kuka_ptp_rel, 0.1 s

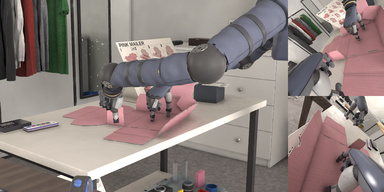R joints 43 19 -60 82 60 -57 -25, 525 12 17, 1 0 -100, 34 94 1, 49, tips 16 3 124, 15 89 126, 6 43 75, -10 40 66, -21 39 59. L joints 42 51 -53 77 108 -47 -64, 582 260 65, 14 -20 -97, -48 84 -25, 29, tips 16 -17 107, 16 -77 108, 6 -44 74, -9 -40 66, -21 -39 59. Torso joints 719. Base. Camera -45 1423 413, 40 -89 -21, -91 -41 0

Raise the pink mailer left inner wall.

R: GRIP(34.1)
R: SET_thumb({thumb_x 0.3, thumb_y 0.9, thumb_z 0.3})
L: PTP_REL {A1 -1.54, A2 0.69, A3 -0.11, A4 -1.27, A5 2.47, A6 0.35, A7 -3.64}
L: GRIP(29.3)
